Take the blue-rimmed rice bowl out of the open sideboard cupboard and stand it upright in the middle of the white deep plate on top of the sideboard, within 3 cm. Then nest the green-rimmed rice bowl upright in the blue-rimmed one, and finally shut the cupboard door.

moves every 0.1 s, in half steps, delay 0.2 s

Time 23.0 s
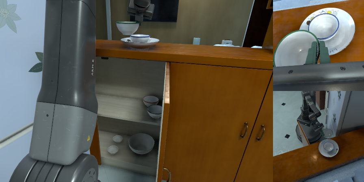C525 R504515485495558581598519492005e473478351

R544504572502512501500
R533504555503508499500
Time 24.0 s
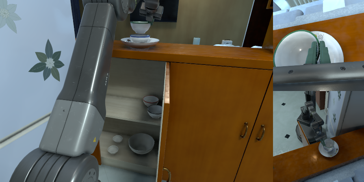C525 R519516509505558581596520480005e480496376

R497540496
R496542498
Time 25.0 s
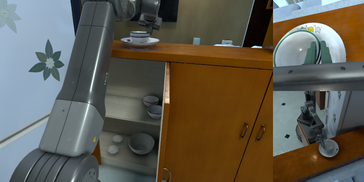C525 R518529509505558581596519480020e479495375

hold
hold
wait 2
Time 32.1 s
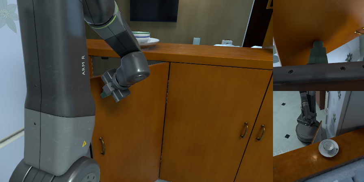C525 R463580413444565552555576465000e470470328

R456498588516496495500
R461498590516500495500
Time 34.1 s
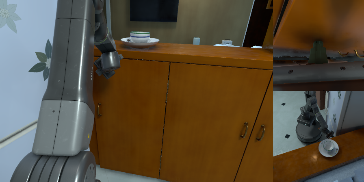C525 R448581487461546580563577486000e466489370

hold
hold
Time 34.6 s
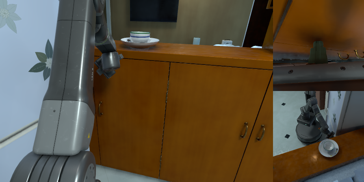C525 R449581490462545581563577487000e466491372

R502496496
hold
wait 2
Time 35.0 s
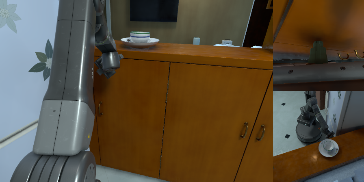C525 R449580489462545581563577487000e466491372

R504496479
R508492457500500500540
R515484436500500500540
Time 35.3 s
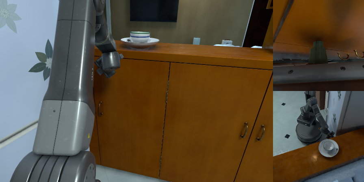C525 R449580489462545581563577487000e466490372

R516482423500500500540
R516484419500500500540
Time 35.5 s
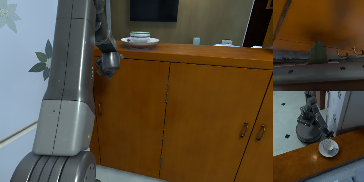C525 R450580485462545581563577487000e466488369

R515486420500500500540
R515488436500500500540
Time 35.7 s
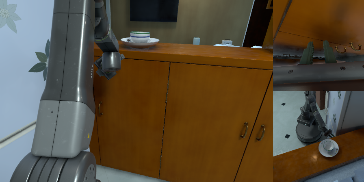C525 R452578477462545581563577487032e468484363

R509490455500500500539
R505496478
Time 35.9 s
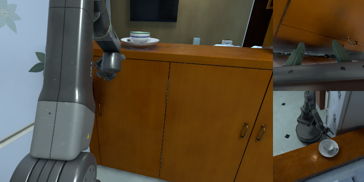C525 R453577468463545581563577487071e468481356

R502498492
hold
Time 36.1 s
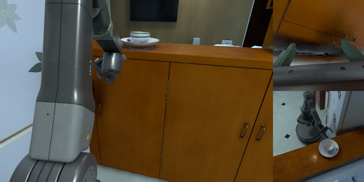C525 R454576463463545581563577487110e469479352

hold
hold
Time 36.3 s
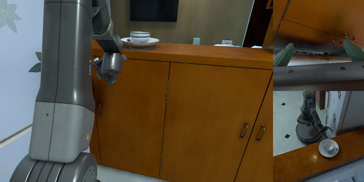C525 R454576462463545581563577487110e469478352

hold
hold
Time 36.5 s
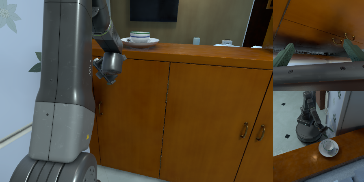C525 R454575462463545581563577487110e469478352

hold
hold
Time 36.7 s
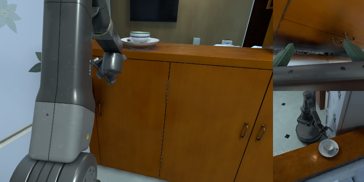C525 R454575462463545581563577487110e469478352

hold
hold
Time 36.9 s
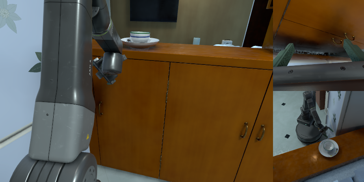C525 R454575462463545581563577487110e469478352

done
